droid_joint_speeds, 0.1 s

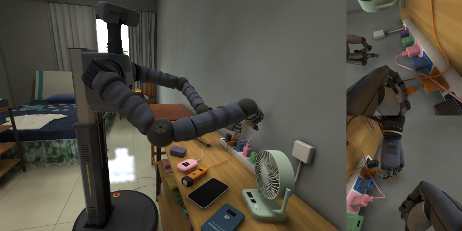R joints 54 28 -36 69 88 -53 -87, 726 -138 184, 64 21 -73, 2 96 29, 0, tips 21 44 80, 17 47 124, 6 43 75, -10 40 66, -21 34 61. L joints 78 16 -106 82 -2 -51 30, 702 10 115, 82 37 -44, -43 90 -4, 0, tips 17 -37 107, 20 -52 108, 7 -43 68, -10 -41 60, -21 -40 55. Torso joints 678. Base. Camera 377 -883 442, -4 96 -28, 100 5 3

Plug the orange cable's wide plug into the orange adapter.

[0.01, 0.00, 0.00, 0.00, 0.00, 0.00, 0.01, 1.00, 0.000, 0.000, 0.000, 0.000, 0.000, 0.000, 0.000, 0.000, 0.000, 0.000, 0.000, 0.000, 0.000, 0.000, 0.000, -0.02, 0.00, 0.00, -0.01, -0.02, 0.01, 0.01, 1.00, 0.000, 0.000, 0.000, 0.000, 0.000, 0.000, 0.000, 0.000, 0.000, 0.000, 0.000, 0.000, 0.000, 0.000, 0.000, -0.002, 0.000, 0.000, 0.00]
